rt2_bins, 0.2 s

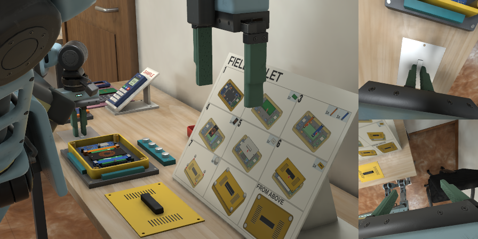R 364 -404 1102, -1 -1 -100, 0 -100 1, 110. L 405 477 774, 0 1 -100, -100 -1 0, 11. Base. Camera 21 -1011 1283, 40 87 -31, 90 -43 -3

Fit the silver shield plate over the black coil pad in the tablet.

0 128 128 128 128 128 128 0 128 128 132 128 128 128 255 128 128 128
